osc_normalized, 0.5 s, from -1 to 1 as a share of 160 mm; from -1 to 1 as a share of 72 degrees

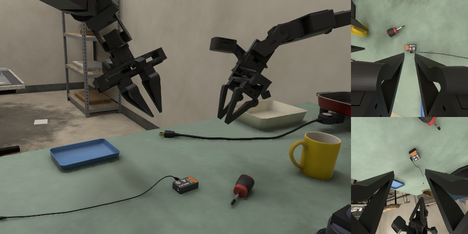R 304 -34 152, 13 52 -85, -88 45 14, 54. L 349 118 171, -43 -34 -84, -1 93 -37, 17. Camera -128 394 336, 78 -54 -31, -55 -83 5

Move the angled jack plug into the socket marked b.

[-0.038, 0.219, -0.326, 0.137, -0.144, 0.313, -0.64, 0.013, -0.170, -0.452, -0.081, 0.087, -0.003, 0.46]
